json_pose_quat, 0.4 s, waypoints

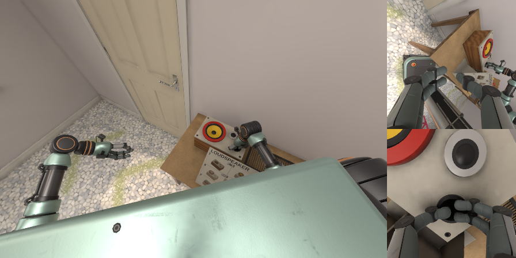R 360 -337 926, 3 -1 -100, 14 -99 2, 5, tips 0 -10 124, 12 13 125, -12 11 125. L 410 257 1058, 5 -67 -74, 14 -73 67, 17, tips 0 17 145, 12 -16 147, -12 -17 147. Base. Camera 110 -9 1671, 50 -11 -86, -21 -98 0
{"right": {"position": [0.360, -0.337, 0.926], "rotation": [0.007, 0.997, 0.071, 0.014], "gripper": 0.005, "thumb": [0.000, -0.010, 0.124], "index": [0.012, 0.013, 0.125], "middle": [-0.012, 0.011, 0.125]}, "left": {"position": [0.410, 0.257, 1.058], "rotation": [0.359, 0.930, 0.075, -0.003], "gripper": 0.017, "thumb": [0.000, 0.017, 0.145], "index": [0.012, -0.016, 0.147], "middle": [-0.012, -0.017, 0.147]}, "base": [0.000, 0.000, 0.000]}

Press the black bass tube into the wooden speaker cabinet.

{"right": {"position": [0.357, -0.336, 0.904], "rotation": [-0.001, 0.998, 0.070, 0.002], "gripper": 0.000, "thumb": [0.000, -0.006, 0.125], "index": [0.012, 0.007, 0.127], "middle": [-0.012, 0.006, 0.127]}, "left": {"position": [0.413, 0.255, 1.058], "rotation": [0.357, 0.931, 0.075, -0.005], "gripper": 0.016, "thumb": [0.000, 0.018, 0.145], "middle": [-0.012, -0.016, 0.147]}}
